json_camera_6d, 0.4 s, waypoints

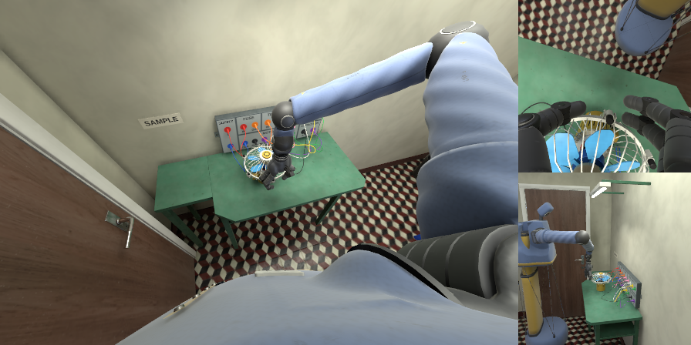R 87 44 834, 0 61 80, -87 39 -29, 56, tips 0 -40 165, 15 38 166, -15 39 166. Base. Head -12 53. Camera 855, 0 -60 -80
{"arm": {"position": [0.087, 0.044, 0.834], "rotation": [0.490, 0.693, -0.529, -0.872, 0.391, -0.295], "gripper": 0.056, "thumb": [0.000, -0.040, 0.165], "index": [0.015, 0.038, 0.166], "middle": [-0.015, 0.039, 0.166]}, "base": [0.000, 0.000, 0.000], "head": [-0.218, 0.918]}

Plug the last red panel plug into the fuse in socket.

{"arm": {"position": [0.087, 0.051, 0.843], "rotation": [0.490, 0.695, -0.527, -0.872, 0.390, -0.296], "gripper": 0.056, "thumb": [0.000, -0.040, 0.164], "index": [0.015, 0.039, 0.166], "middle": [-0.015, 0.039, 0.166]}, "base": [0.000, 0.000, 0.000], "head": [-0.217, 0.918]}
